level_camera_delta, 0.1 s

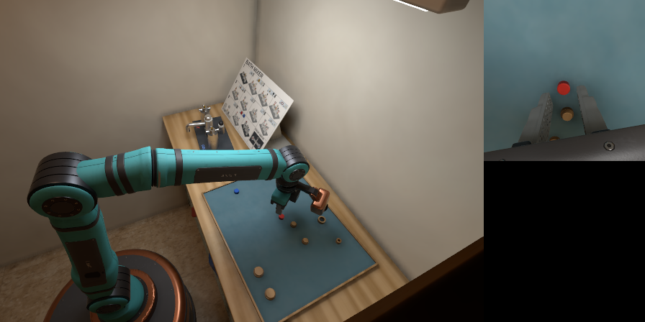R 141 758 498, 0 100 0, 52 0 85, 32. Camera 825, 0 73 69, 100 0 0

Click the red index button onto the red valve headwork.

R505505492500500500500
